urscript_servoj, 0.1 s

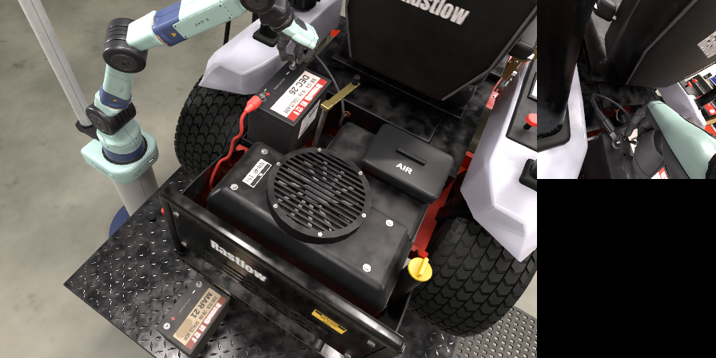R joints -2 27 34 33 -5 88 -18, 552 225 1322, 0 0 -100, 71 71 0, 2, tips 17 33 107, 18 56 109, 6 45 62, -11 42 56, -22 42 51. Camera 859 -480 1929, -23 50 -83, 84 54 9
servoj([-0.0378, 0.4632, 0.5955, 0.5787, -0.0833, 1.5334, -0.3110])
rq_move(249)
set_thumb([0.017, 0.033, 0.107])
set_index([0.018, 0.056, 0.109])
set_middle([0.006, 0.045, 0.062])
set_ring([-0.011, 0.042, 0.056])
set_little([-0.022, 0.042, 0.051])

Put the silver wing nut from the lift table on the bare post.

servoj([-0.0325, 0.4588, 0.5965, 0.5921, -0.0801, 1.5250, -0.3119])
rq_move(255)
set_thumb([0.017, 0.037, 0.104])
set_index([0.020, 0.051, 0.105])
set_middle([0.006, 0.044, 0.063])
set_ring([-0.010, 0.042, 0.056])
